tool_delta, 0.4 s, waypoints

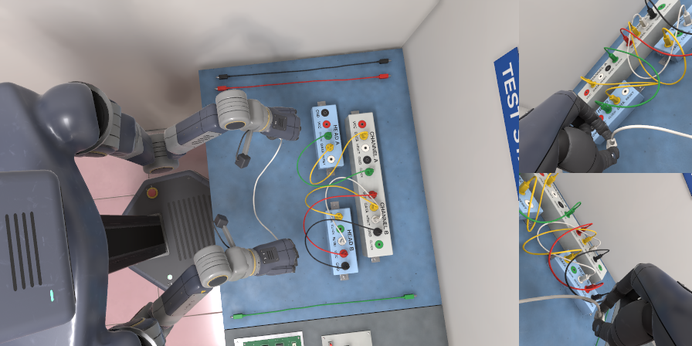R 68 1032 -93, 32 92 -22, 91 -23 35, 2, tips 15 34 124, 16 56 126, 6 44 65, -10 43 57, -22 41 52. L 58 1038 210, 1 100 7, -100 0 10, 2, tips 15 -33 124, 16 -56 125, 7 -45 65, -10 -42 57, -22 -41 52. Base. Camera 2012, 0 99 11, 100 0 0

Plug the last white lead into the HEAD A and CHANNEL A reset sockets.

R514570490490524495498t501508499i501493498m500500501r500500500l500500500 L512424499501532507498t501491497i501507497m500500500r500500500l500500500 B500500500
